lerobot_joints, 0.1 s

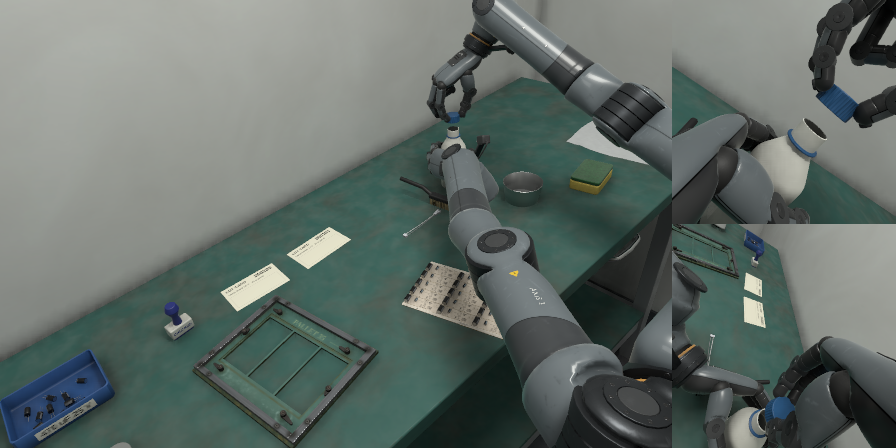R joints 86 42 -25 34 80 -96 -50, 724 -296 1094, -1 -1 -100, 51 86 -1, 22, tips 16 27 123, 25 64 124, 6 67 124, -14 43 57. L joints 90 -12 -63 18 -162 17 -38, 735 -319 982, 36 -89 -26, -93 -38 2, 51, tips 17 -13 124, 27 -82 125, 6 -80 125, -16 -80 121. Torso joints 574. Camera 16 528 1607, 68 -44 -59, -62 -77 -14
{"right_j1.pos": 86.1, "right_j2.pos": 41.9, "right_j3.pos": -25.4, "right_j4.pos": 34.0, "right_j5.pos": 80.4, "right_j6.pos": -95.9, "right_j7.pos": -49.8, "right_grip.pos": 23, "right_thumb_x.pos": 16.3, "right_thumb_y.pos": 27.1, "right_thumb_z.pos": 123.4, "right_index_x.pos": 25.1, "right_index_y.pos": 64.2, "right_index_z.pos": 124.0, "right_middle_x.pos": 5.6, "right_middle_y.pos": 67.4, "right_middle_z.pos": 124.5, "right_ring_x.pos": -13.6, "right_ring_y.pos": 43.1, "right_ring_z.pos": 56.5, "left_j1.pos": 90.5, "left_j2.pos": -11.5, "left_j3.pos": -63.5, "left_j4.pos": 17.5, "left_j5.pos": -161.7, "left_j6.pos": 17.3, "left_j7.pos": -37.6, "left_grip.pos": 53, "left_thumb_x.pos": 17.2, "left_thumb_y.pos": -13.3, "left_thumb_z.pos": 123.5, "left_index_x.pos": 26.8, "left_index_y.pos": -82.1, "left_index_z.pos": 124.6, "left_middle_x.pos": 5.6, "left_middle_y.pos": -79.8, "left_middle_z.pos": 124.6, "left_ring_x.pos": -15.6, "left_ring_y.pos": -80.1, "left_ring_z.pos": 120.9, "t1.pos": 573.9}

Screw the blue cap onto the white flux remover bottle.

{"right_j1.pos": 86.1, "right_j2.pos": 41.9, "right_j3.pos": -25.4, "right_j4.pos": 34.0, "right_j5.pos": 80.4, "right_j6.pos": -95.9, "right_j7.pos": -49.8, "right_grip.pos": 7, "right_thumb_x.pos": 18.5, "right_thumb_y.pos": 52.5, "right_thumb_z.pos": 115.2, "right_index_x.pos": 24.1, "right_index_y.pos": 54.2, "right_index_z.pos": 120.9, "right_middle_x.pos": 5.6, "right_middle_y.pos": 52.3, "right_middle_z.pos": 118.5, "right_ring_x.pos": -13.6, "right_ring_y.pos": 43.1, "right_ring_z.pos": 56.6, "left_j1.pos": 90.5, "left_j2.pos": -11.6, "left_j3.pos": -63.5, "left_j4.pos": 17.5, "left_j5.pos": -161.7, "left_j6.pos": 17.2, "left_j7.pos": -37.6, "left_grip.pos": 45, "left_thumb_x.pos": 17.2, "left_thumb_y.pos": -17.3, "left_thumb_z.pos": 123.5, "left_index_x.pos": 26.8, "left_index_y.pos": -77.1, "left_index_z.pos": 124.6, "left_middle_x.pos": 5.6, "left_middle_y.pos": -74.8, "left_middle_z.pos": 124.6, "left_ring_x.pos": -15.6, "left_ring_y.pos": -75.1, "left_ring_z.pos": 120.9, "t1.pos": 573.9}
